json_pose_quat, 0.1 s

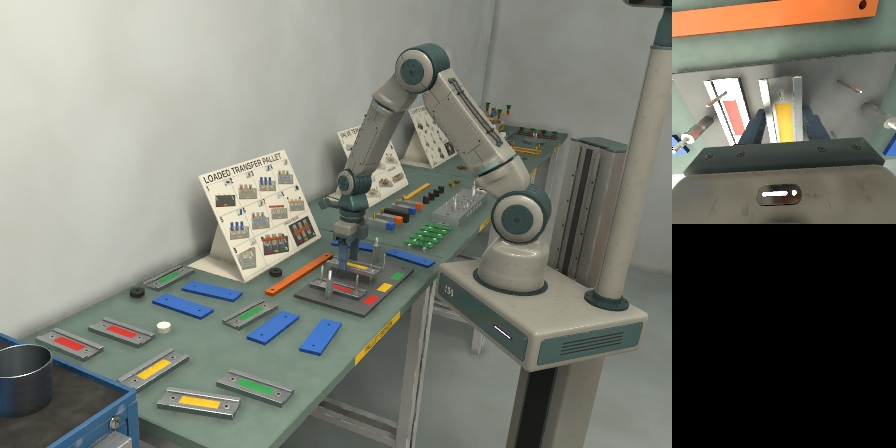R 291 -368 57, 0 -1 -100, -77 -64 0, 52. Base. Camera 944 1000 691, -38 -86 -33, -92 39 7
{"arm": {"position": [0.291, -0.368, 0.057], "rotation": [0.003, 0.904, -0.426, 0.001], "gripper": 0.052}, "base": [0.000, 0.000, 0.000]}

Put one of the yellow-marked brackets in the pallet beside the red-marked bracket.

{"arm": {"position": [0.292, -0.368, 0.051], "rotation": [0.002, 0.905, -0.425, 0.001], "gripper": 0.041}}
